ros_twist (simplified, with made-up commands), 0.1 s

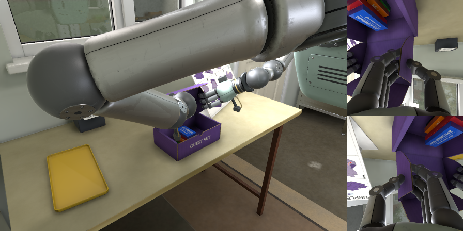R 531 -10 160, 78 35 -52, -44 90 -5, 0, tips 0 -9 142, 23 14 148, 0 7 146, -23 0 142. L 524 190 159, 80 -29 -52, 37 93 5, 0, tips 0 11 143, 23 -11 148, 0 -5 146, -23 1 143. Base. Camera -101 609 544, 72 -52 -46, -60 -80 -2

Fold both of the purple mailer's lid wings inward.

right_twist: {linear: {x: -0.008, y: 0.004, z: -0.019}, angular: {x: 0.06, y: -0.11, z: 0.00}}
right_gripper: {position: 0.000}
right_thumb: {thumb_x: 0.000, thumb_y: -0.010, thumb_z: 0.010}
right_index: {index_x: 0.000, index_y: 0.000, index_z: 0.000}
right_middle: {middle_x: 0.000, middle_y: 0.010, middle_z: 0.000}
right_ring: {ring_x: 0.000, ring_y: 0.021, ring_z: 0.001}
left_twist: {linear: {x: -0.009, y: 0.003, z: -0.009}, angular: {x: -0.02, y: -0.12, z: -0.01}}
left_gripper: {position: 0.000}
left_thumb: {thumb_x: 0.000, thumb_y: 0.010, thumb_z: 0.010}
left_index: {index_x: 0.000, index_y: 0.000, index_z: 0.000}
left_middle: {middle_x: 0.000, middle_y: -0.010, middle_z: 0.000}
left_ring: {ring_x: 0.000, ring_y: -0.011, ring_z: 0.011}
cmd_vel: {linear: {x: 0.000, y: 0.000}, angular: {z: 0.00}}
